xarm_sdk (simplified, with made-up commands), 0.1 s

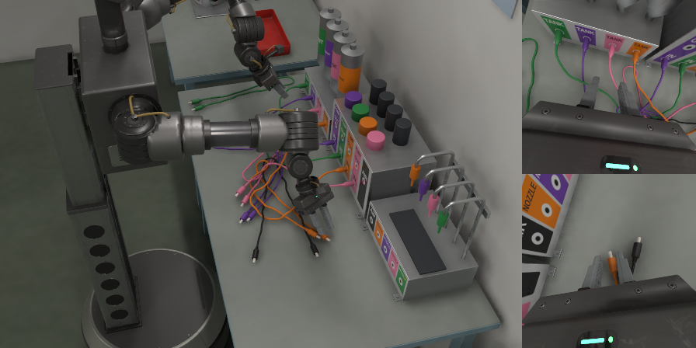R 548 -293 50, 27 -52 -81, -89 -46 0, 25. L 554 234 159, 57 0 -82, 0 -100 0, 34. Base. Camera 110 -1380 1420, 16 69 -70, 97 -23 -1
right.set_servo_cartesian([547.9, -292.6, 49.6, 179.8, -35.7, -62.2])
right.set_gripper_position(193)
left.set_servo_cartesian([554.2, 233.7, 158.8, 179.8, -34.8, 0.3])
left.set_gripper_position(265)
base.move(0.0, 0.0, 0.0)

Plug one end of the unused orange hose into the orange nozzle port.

right.set_servo_cartesian([553.5, -302.9, 33.2, 180.4, -37.5, -62.1])
left.set_servo_cartesian([554.2, 233.8, 158.8, 179.8, -34.8, 0.3])
base.move(-0.1, 0.0, 0.0)
